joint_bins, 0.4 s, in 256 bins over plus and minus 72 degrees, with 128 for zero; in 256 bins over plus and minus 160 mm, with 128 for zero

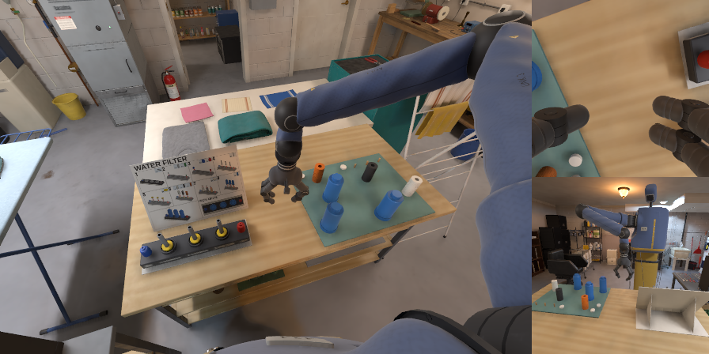R joints 98 37 -117 120 -67 -6 94, 623 -162 194, 1 1 -100, 23 97 1, 60, tips 0 -42 168, 15 40 169, -15 40 169. Torso joints 905. Head -9 48. Camera 136 -19 879, 66 -10 -74, -16 -99 0

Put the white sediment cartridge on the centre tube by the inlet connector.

131 144 123 126 129 129 104 100 128 128 128 128 128 128 128 128 128 128 128 128
